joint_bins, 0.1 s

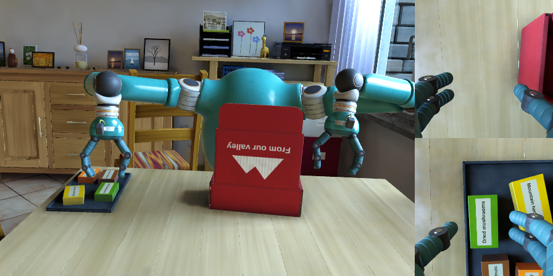R joints 106 84 -62 90 -88 86 -69, 605 -351 74, 20 4 -98, 20 -98 1, 63, tips 0 -41 146, 12 39 146, -12 39 146. L joints 101 91 -49 122 -85 86 -30, 497 257 107, 26 -9 -96, 2 -99 10, 74, tips 0 46 145, 12 -45 146, -12 -45 146. Torso joints 310. Base. Camera 1553 61 422, -96 -14 -24, -15 99 3

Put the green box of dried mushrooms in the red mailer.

123 129 127 131 126 123 129 128 128 128 128 128 128 128 128 128 128 128 128 128 128 128 128 128 150 128 128 128 128 128 128 128 128 128 128 128 128 128
